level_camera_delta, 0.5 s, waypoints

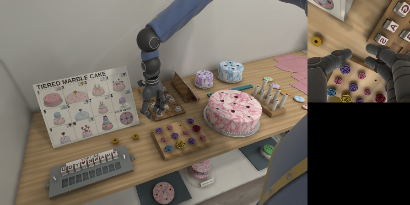R -23 625 682, 0 100 0, 69 0 72, 27, tips 0 -26 177, 15 23 178, -15 24 178. Camera 1563, -2 64 77, 100 3 0

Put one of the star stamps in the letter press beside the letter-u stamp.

R629516595500545500501t500500500i500499500
